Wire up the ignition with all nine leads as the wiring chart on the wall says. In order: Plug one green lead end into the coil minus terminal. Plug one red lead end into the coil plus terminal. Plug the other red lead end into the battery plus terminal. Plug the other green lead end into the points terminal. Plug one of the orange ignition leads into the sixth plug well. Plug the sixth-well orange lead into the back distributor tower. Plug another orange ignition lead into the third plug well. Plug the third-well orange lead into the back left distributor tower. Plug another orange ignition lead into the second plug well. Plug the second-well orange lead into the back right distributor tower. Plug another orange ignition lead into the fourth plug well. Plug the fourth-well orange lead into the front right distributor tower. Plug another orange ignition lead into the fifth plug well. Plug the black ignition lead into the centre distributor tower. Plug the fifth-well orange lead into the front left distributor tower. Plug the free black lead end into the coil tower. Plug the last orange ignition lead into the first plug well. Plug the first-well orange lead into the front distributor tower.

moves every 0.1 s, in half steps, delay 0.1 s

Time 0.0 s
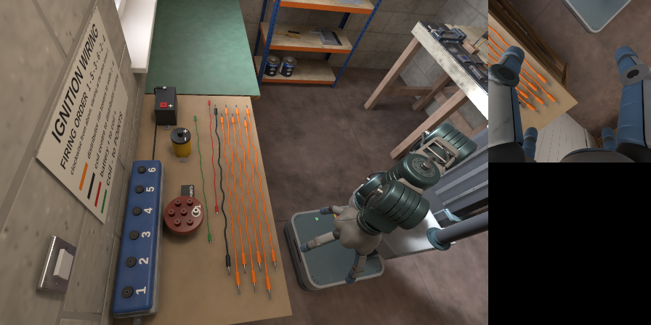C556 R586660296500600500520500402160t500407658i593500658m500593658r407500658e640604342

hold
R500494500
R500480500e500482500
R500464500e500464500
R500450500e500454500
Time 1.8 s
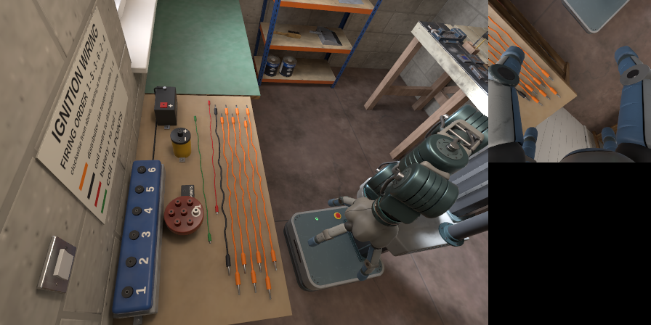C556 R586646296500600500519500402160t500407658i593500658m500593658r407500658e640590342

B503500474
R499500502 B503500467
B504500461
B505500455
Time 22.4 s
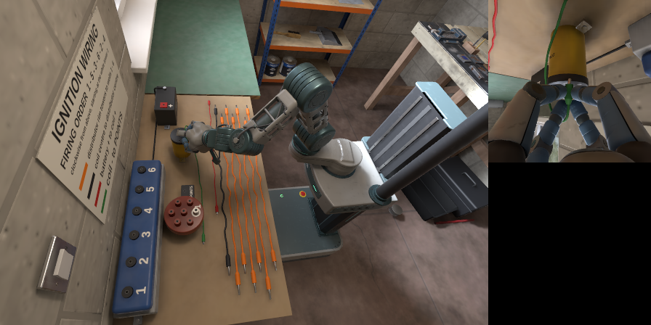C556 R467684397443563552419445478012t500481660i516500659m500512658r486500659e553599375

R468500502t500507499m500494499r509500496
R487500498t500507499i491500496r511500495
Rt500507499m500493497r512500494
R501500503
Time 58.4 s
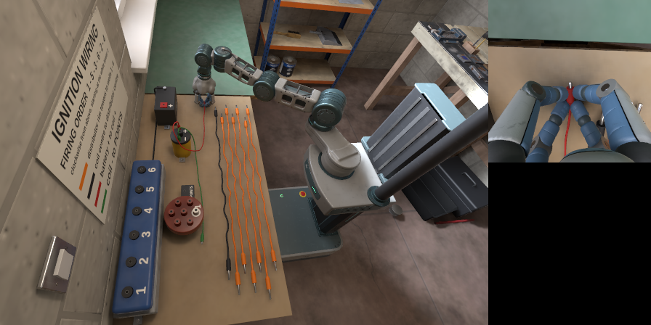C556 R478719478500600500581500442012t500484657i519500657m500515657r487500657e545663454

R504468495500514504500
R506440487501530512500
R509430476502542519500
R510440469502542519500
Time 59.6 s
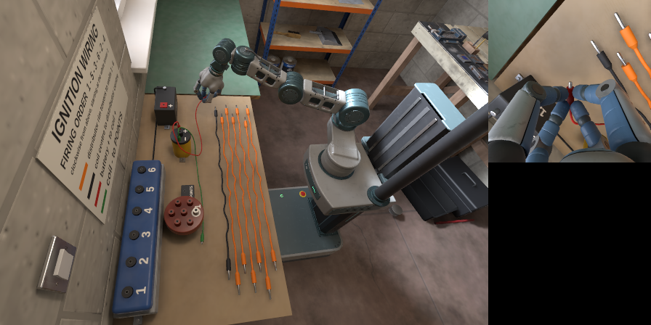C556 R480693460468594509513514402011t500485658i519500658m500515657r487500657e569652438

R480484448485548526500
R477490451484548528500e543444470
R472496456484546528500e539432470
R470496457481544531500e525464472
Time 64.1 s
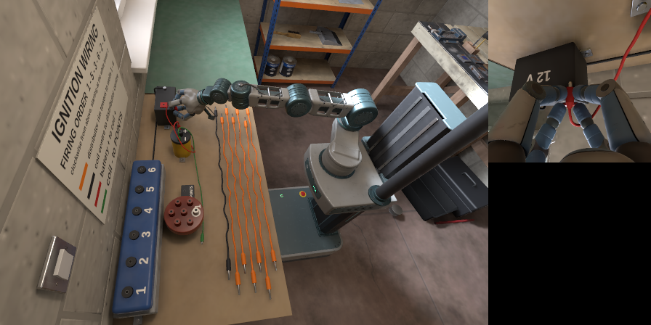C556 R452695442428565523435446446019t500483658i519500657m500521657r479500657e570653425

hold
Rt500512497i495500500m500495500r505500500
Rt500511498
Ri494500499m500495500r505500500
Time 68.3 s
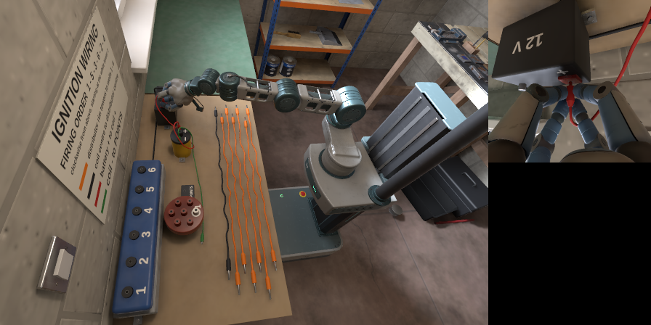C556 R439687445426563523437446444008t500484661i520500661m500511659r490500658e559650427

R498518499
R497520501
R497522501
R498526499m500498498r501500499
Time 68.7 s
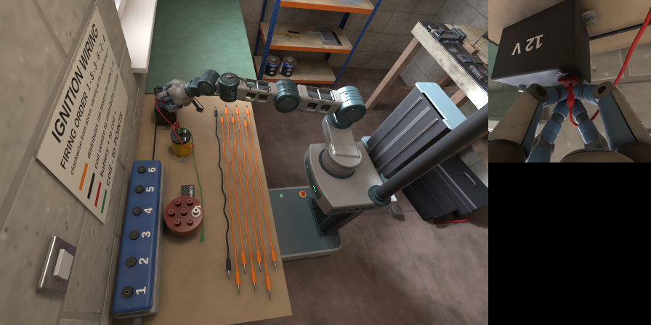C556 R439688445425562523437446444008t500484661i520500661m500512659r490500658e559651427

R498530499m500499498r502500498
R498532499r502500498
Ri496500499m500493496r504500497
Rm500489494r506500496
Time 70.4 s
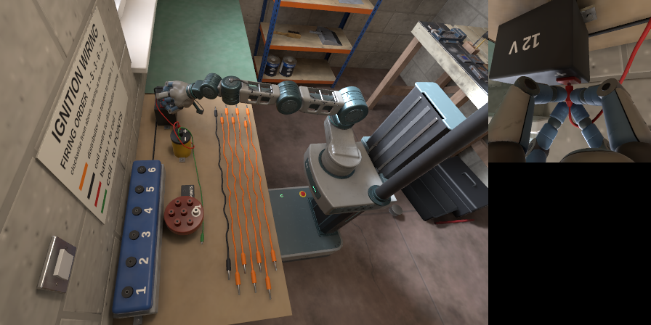C556 R439688444421556525441442443009t500484652i514500652m500513652r487500652e562653426

R498494504502502514500
Ri480500488m500481489r518500489
R496504503501500503500t500508497i481500489m500482490r517500490
Rt500506498i483500491m500485492r515500492
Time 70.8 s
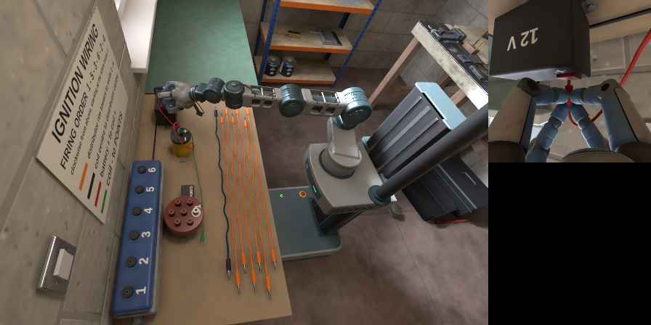C556 R439687445417550526445439443009t500485652i514500653m500512652r487500652e564655426

Rt500505498i485500492m500487493r513500493
Rt500503499i488500494m500489495r510500495
Rt500500501i493500497m500494498r506500498
Rt500506497i484500491m500484491r515500491
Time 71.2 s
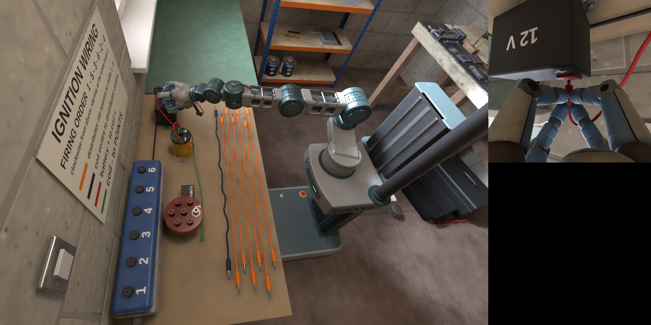C556 R439687444417550526445439443009t500485653i513500653m500513653r487500653e564655426

Rt500516491i471500480m500471480r528500480
Rt500519488i468500476m500468476r532500476
Ri469500476
R500502500m500468476r532500476
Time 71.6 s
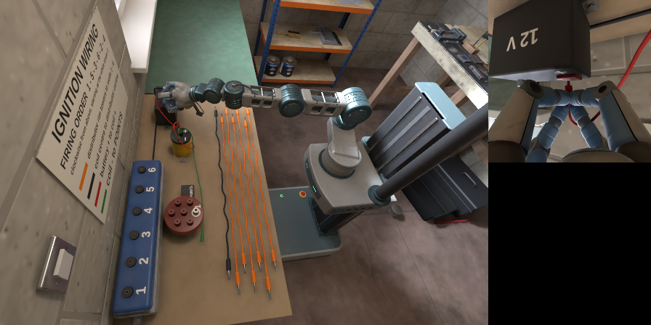C556 R439687445417550526445439443002t500491650i508500651m500512653r488500653e564655426

R500506500t500512493i473500479
R500510500499500497500t500508496i479500485m500474482r526500482
R500514500t500506497i481500487m500476484r524500484
R499516502t500510495i477500484m500473481r527500481
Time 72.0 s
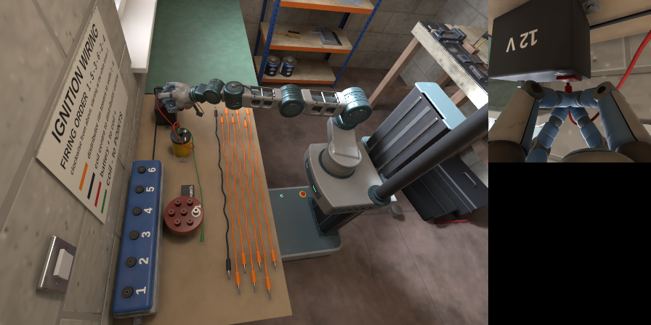C556 R439688444418550526445439443002t500491651i508500652m500512654r488500654e564655426

R501514503t500513492i473500479m500469477r531500477
R501516503t500514491i471500477m500467475r533500475
R501522503
R501524503
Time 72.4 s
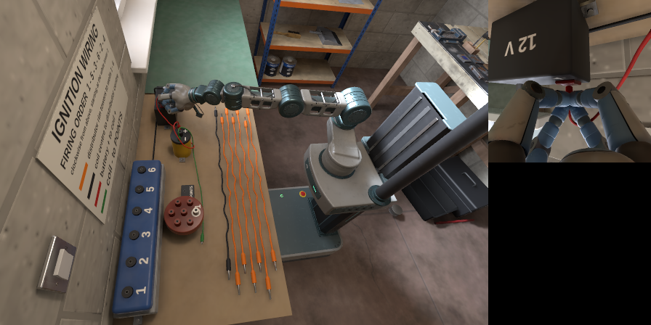C556 R439689444417550525446438443002t500491651i508500652m500512654r488500654e564656426

hold
hold
R499518502500500496500
R500512500499500497500
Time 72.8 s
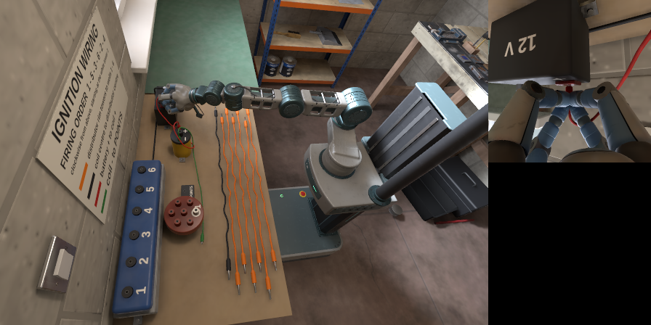C556 R439689444417549526446438443002t500491651i508500652m500512654r488500654e564656426

R498506499r533500474
R498502499500500500500
R498498499
R501494498t500514491
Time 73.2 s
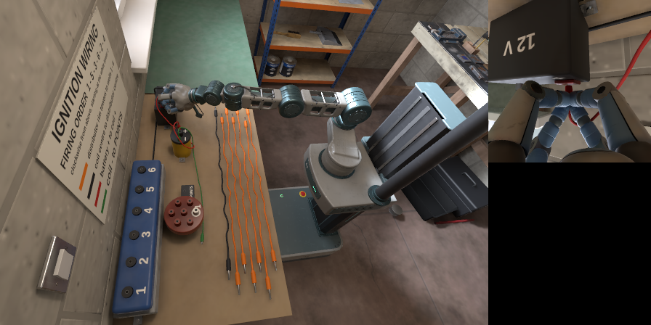C556 R439689444416549526446438443001t500491651i508500652m500511654r488500654e564656426

R501486498497500492500
R503478499496500485500t500510494i476500483m500473481r527500481
R503476499494498480500t500508496i479500486m500476484r524500484
R502482501493498477500t500507496i480500487m500477485r523500485
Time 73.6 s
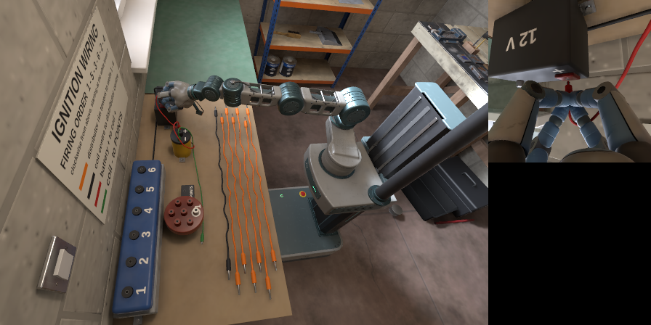C556 R439685444421556524441441444002t500491651i509500652m500512654r488500654e562651427

R500488500494500475500t500510494i477500483m500473481r527500481
R499490497494500475500t500508496i480500487m500477485r523500485
R501492498492500474500t500509495i478500485m500475483r525500483
R501494503492500474500t500508496i480500487m500477485r523500484
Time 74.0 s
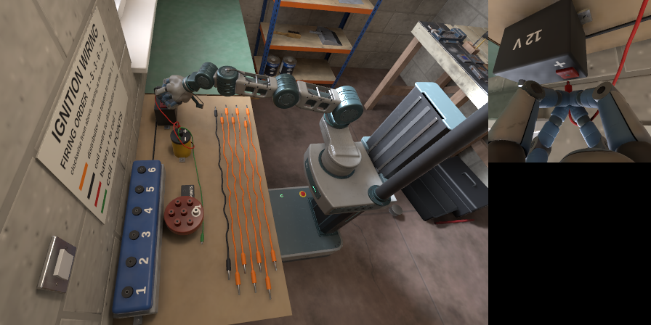C556 R440684444432571521432450447002t500491651i509500653m500512654r488500655e555644428

R500494500492500474500
R499498497494498475500m500476484
R499498497494498475500i479500486r524500484
R499498502494500480500
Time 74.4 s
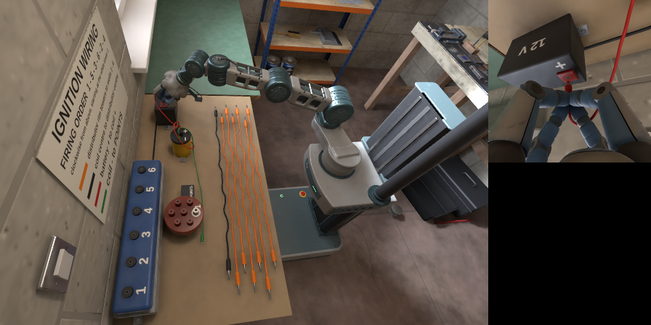C556 R440683443446583516424461448002t500490652i509500653m500512654r488500655e546639428

R500500500497500488500
R500500500
hold
hold
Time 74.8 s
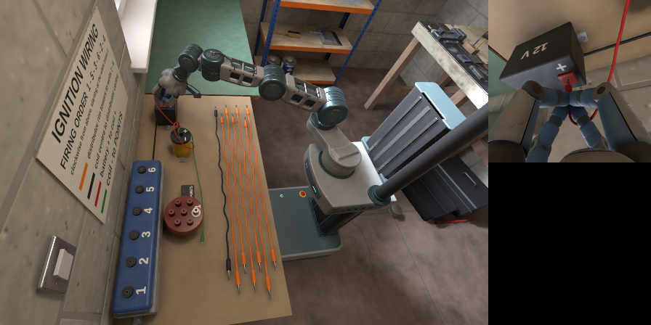C556 R440683443451586515422464449002t500490652i509500653m500512654r488500655e543638428

hold
R501502503492518512500
R500502504485532522500e531526504
R502504505489524519500
R499506502t500511494i476500483m500473481r527500481
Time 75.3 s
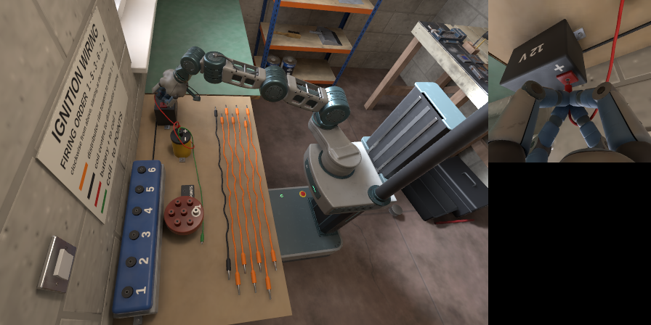C556 R440684444445582517420454462002t500490652i509500653m500512654r488500655e547641428

R498508499t500510494i477500484m500474482
R499510497500500500500t500508495i479500486m500476484r524500484
R502510501
R500512500
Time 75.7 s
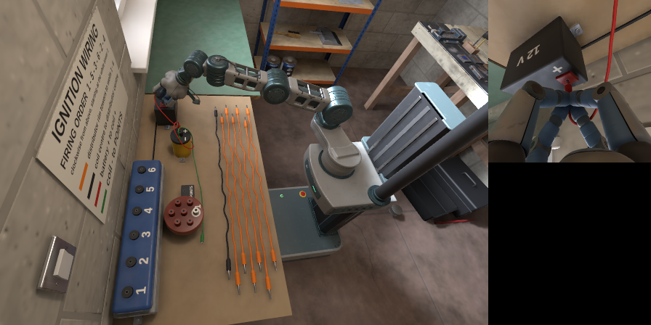C556 R440685444444581517420452463002t500491651i509500653m500512655r488500655e547642428

hold
Rt500511494i476500483m500472481r528500481
Rt500513492i472500479m500469477r531500477
Rt500516490i469500476m500466473r534500473
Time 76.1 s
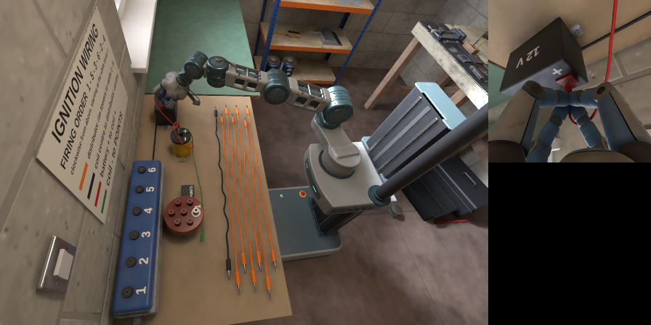C556 R440686444443581518420452463002t500491651i508500653m500511655r488500655e547643428

hold
R500510500
R502514501
R501518503
R499522502499500497500
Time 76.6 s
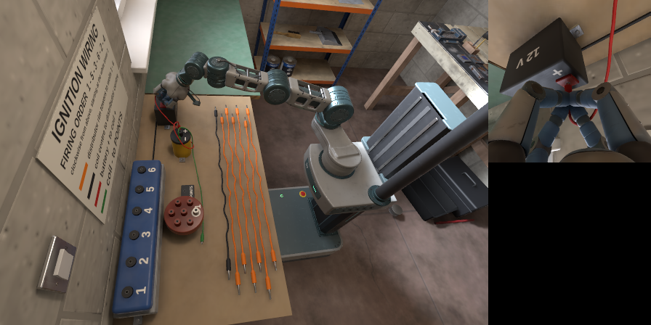C556 R440686444443580518421452463001t500491651i508500653m500511655r488500655e548643428

R499522502
hold
hold
R500524500t500519487i465500470m500462467r538500467
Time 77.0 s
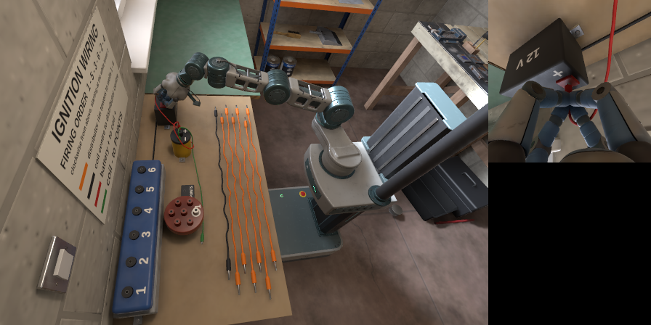C556 R440687444443580517421451463001t500491651i508500653m500511655r488500655e548643429

R499530502t500519486i464500468m500461465r539500465
R499534502
R499530502
hold
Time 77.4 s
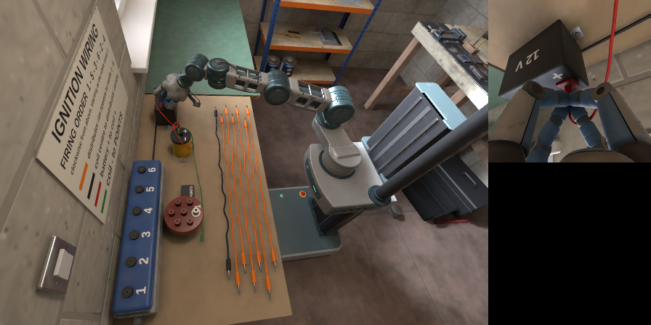C556 R440688444443580517421451463001t500491651i508500653m500511654r489500655e548644429

R499532502
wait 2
R499516502t500516489i469500473m500465470r535500470
R500504500t500499499i490500491m500486489r514500489
R500502500t500479505i518500503m500515501r485500501
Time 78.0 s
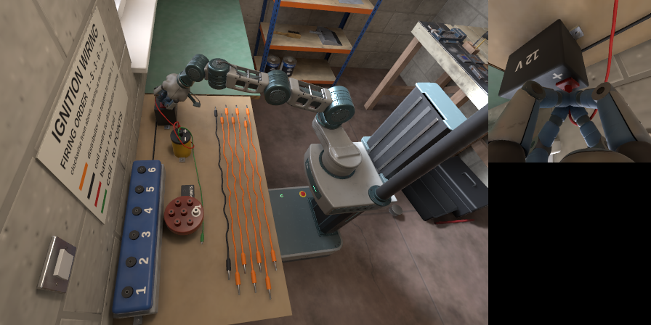C556 R440688444443580517420452463001t500491651i508500653m500511654r489500655e548643428

R500502500t500472506i529500505m500526503r475500503
Rm500528504r472500504
R502492501t500489502m500525503r483500502
R514474494m500518501r494500500
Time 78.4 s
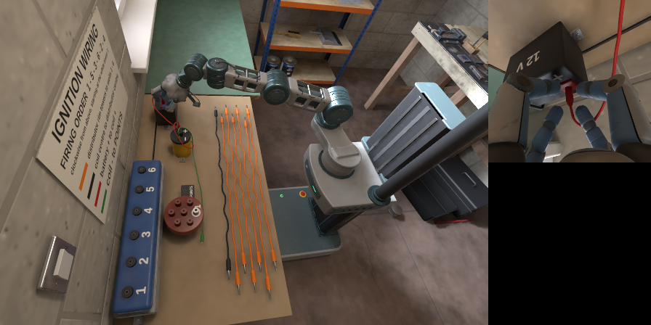C556 R440688444444581517420453464050t500464657i534500657m500533657r464500657e547643428

R533448487i502500500
R552422480r501500500e540458490
R564408473m500504501e552450485
R570402465m500501501e554444479
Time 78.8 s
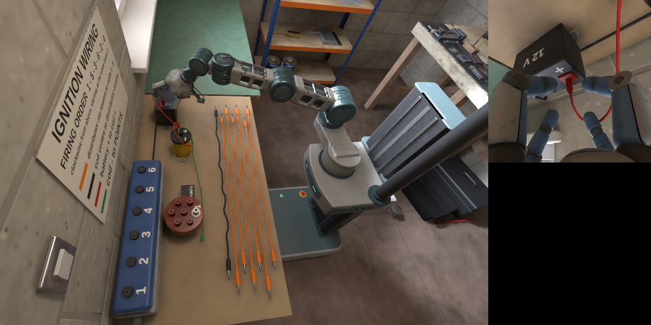C556 R448677442444581517420452464063t500463657i537500657m500545657r462500657e556635427

R575402459m500494500e554438475
R577406451m500491500e559434470
R578414440e555430464
R577422428m500495500e555434460
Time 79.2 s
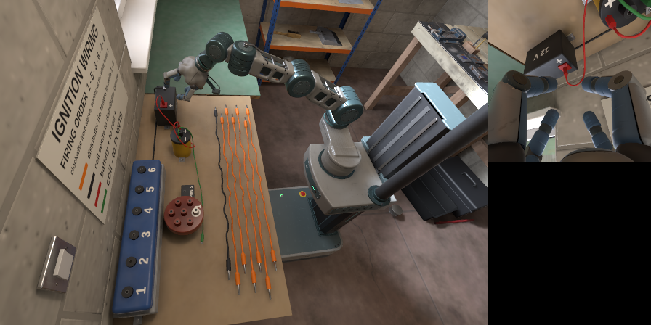C556 R463657432443581517420452463059t500463657i537500657m500541658r462500657e568622421

R575432418e548438456
R573446409498502495500
R569460398497504492500
R563472388495504491500
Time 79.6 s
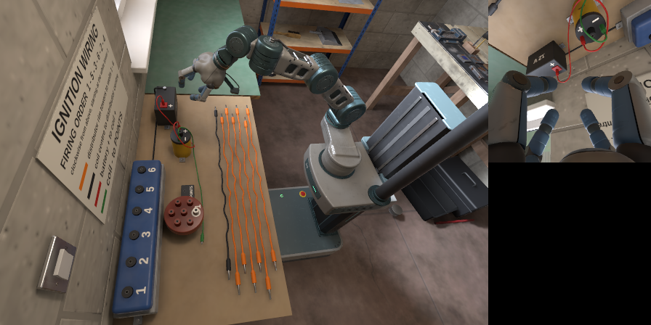C556 R478644415444582517420452464055t500463657i537500657m500537658r462500657e577611412

R558486384494506488500
R553500381494506486500
R546512378494506486500e485464448
R540522375493508488500e485466448
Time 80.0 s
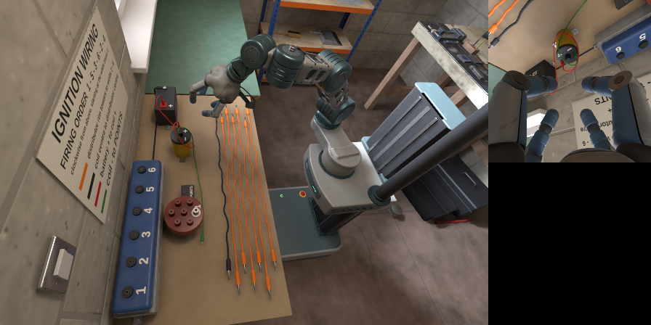C556 R489641392451586514415457469055t500463657i537500657m500537658r462500657e576603402

R537528378493508488500e484470450
R531536380494506486500e479482446
R527542380494506486500e475498437
R524548381493508488500e475512432
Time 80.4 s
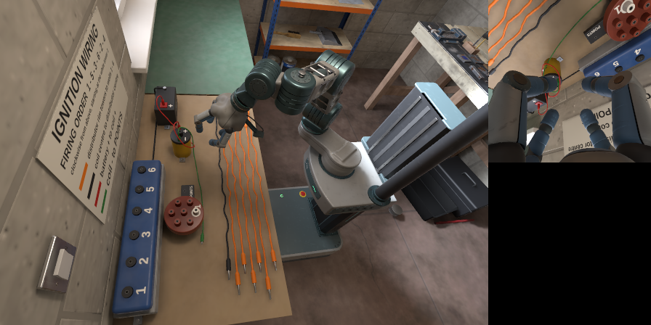C556 R496648367459591513410463476055t500463657i537500657m500537658r462500657e573599391

R521554383491508487500e473518432
R516560388492508485500
R514564392492508485500
R510570392492508485500
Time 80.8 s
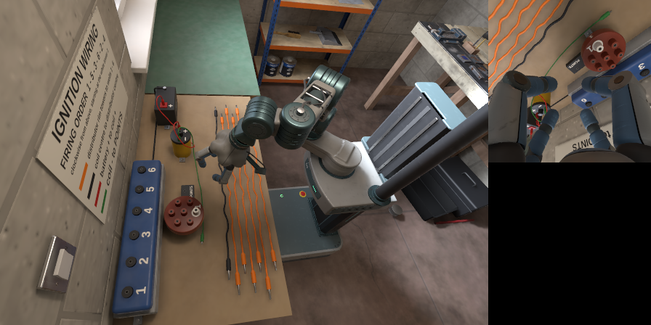C556 R500659343469595510406471483055t500463657i537500657m500537658r462500657e567605376

R508574395490508484500
R505580402490510484500
R502586408491510482500
R496596416491510482500
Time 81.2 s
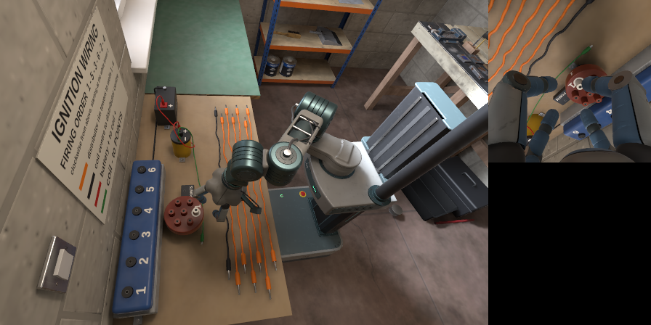C556 R503675321481598507402482492055t500463657i537500657m500537658r462500657e559618361

R490604429491510482500
R481610451491510482500
R477608469490508484500e456634472
R477594489493506488500
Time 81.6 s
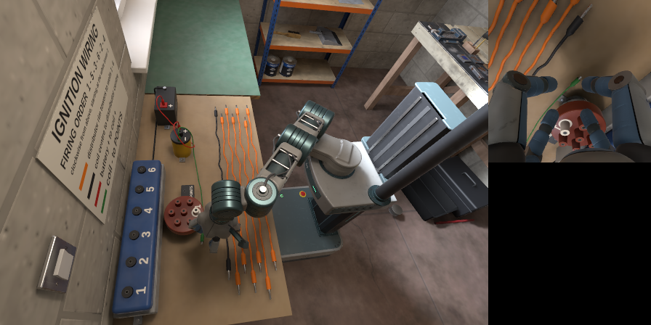C556 R501697308495600503400495500055t500463657i537500657m500537658r462500657e551641352

R480570499495504491500
R487536505495504496500
hold
hold
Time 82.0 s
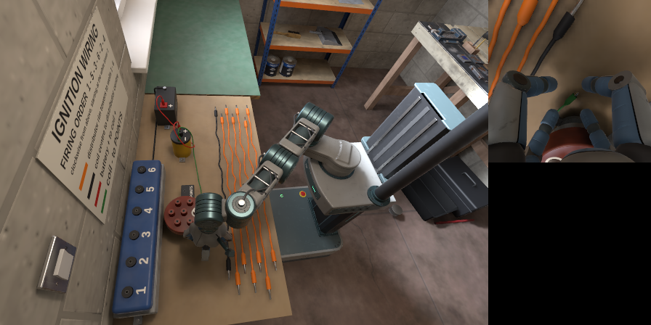C556 R497709307500600500400500503055t500463657i537500657m500537658r462500657e547653351

hold
hold
R501520498
R503538499502498501500
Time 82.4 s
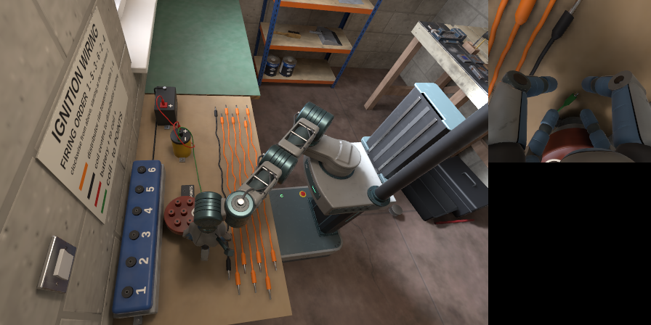C556 R497709307500600500400500503055t500463657i537500657m500537658r462500657e547655351

R503542499
R500532500
R500524500
R500520500
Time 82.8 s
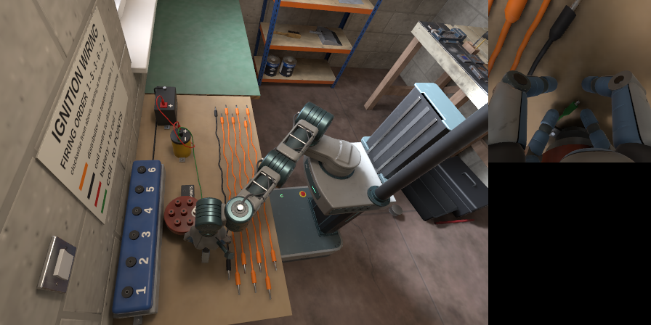C556 R498717307500600501400500503055t500463657i537500657m500537658r462500657e547661351

hold
R500504500
hold
hold
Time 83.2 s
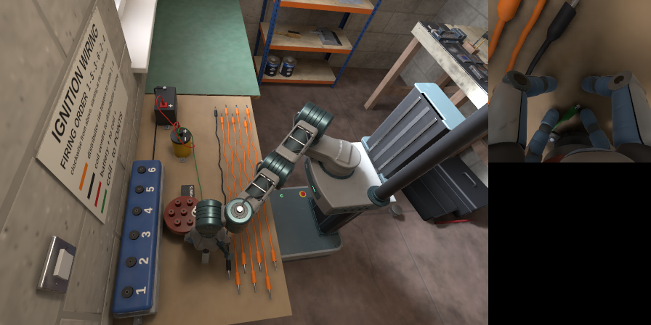C556 R498719307500600500400500503055t500463657i537500657m500537658r462500657e547663351

R500502504500498500500t500511500i489500500m500488500r512500500
R501504507500494500500
R502504510500494500500t500512500i488500500m500487500r512500500
R502504510501494498500t500512500i488500500m500487500r512500500
R503506508501494498500t500512500i488500500m500501500r512500500
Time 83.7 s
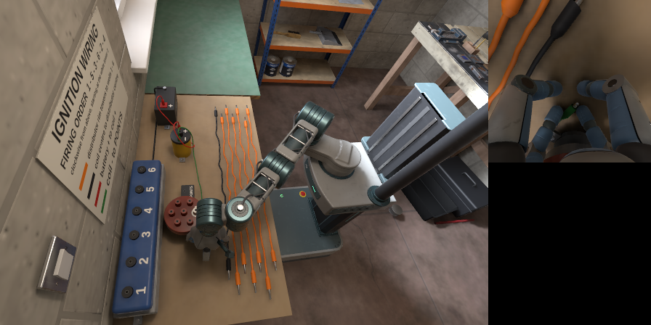C556 R498719308499600500400499499031t500475657i525500657m500525658r474500658e548663353

R503506508501494498500t500500499i498500499m500497498r502500499
R505506509t500500497i495500496m500491495r506500495
R503506508498496499500t500504495i490500492m500483492r511500492
Rt500507496i488500493m500483492r513500493
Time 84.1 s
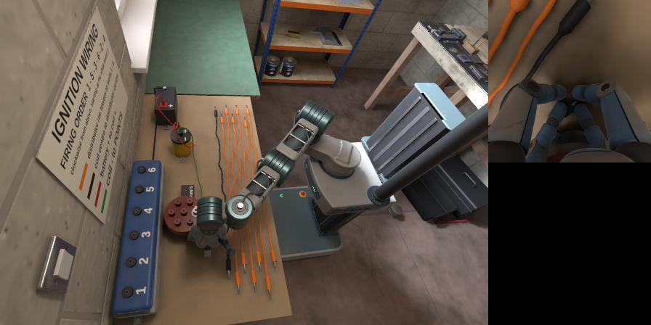C556 R498719309500600500400500496021t500481655i517500655m500520656r481500656e548663354

R500502504500498500500t500506497i491500495m500485493r513500493
Rt500503499i496500498
hold
Ri498500499r512500494
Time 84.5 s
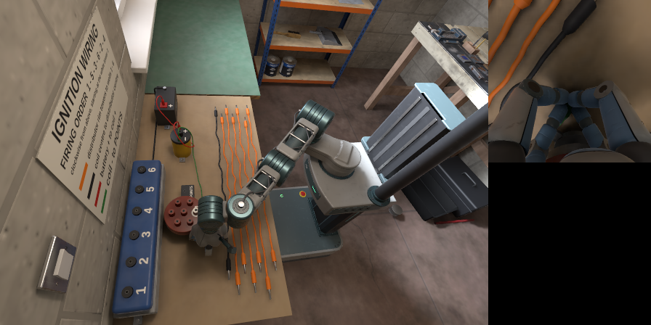C556 R499720310499600500400499494011t500487652i509500650m500517655r482500655e548663354

hold
Rt500499501i501500501m500491496r509500496
Rt500493504i510500505m500500501r500500501
Ri510500505m500501501r499500501
Rt500497501i505500502m500497499r502500499
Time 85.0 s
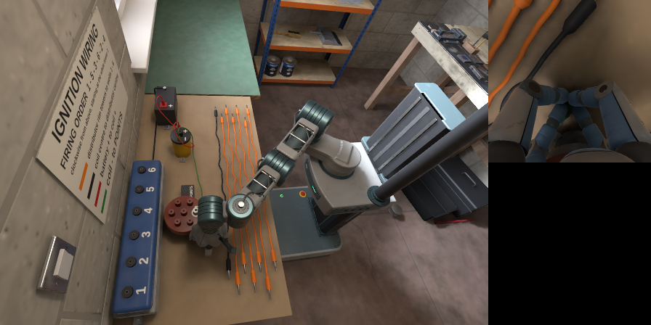C556 R499719310499600500400499494016t500483655i513500653m500518656r481500656e548663354

Rt500504497i494500497m500490495r509500495
R499502502t500507496i488500494m500485493r514500493
R499498502i490500495m500486493
R504494497501504498500
